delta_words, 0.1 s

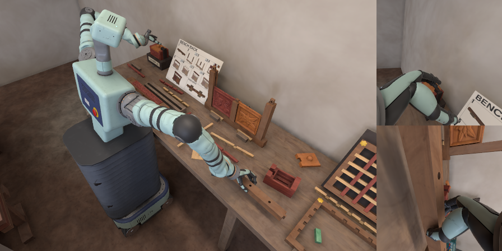R 270 919 503, 44 74 -51, 76 0 65, 31, tips 14 18 105, 20 61 105, 5 61 105. L -207 699 1454, 78 50 38, 43 0 -90, 70, tips 13 2 104, 20 -80 105, 6 -80 105. Base. Camera 1001, 0 72 69, 100 0 0

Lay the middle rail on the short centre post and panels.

R left 1 up 9 away 13 tipaway 0 close 15t501523494i499488497m499488496 L left 1 tipaway 0 open 1t500500500i500500500m500499500 B500500500
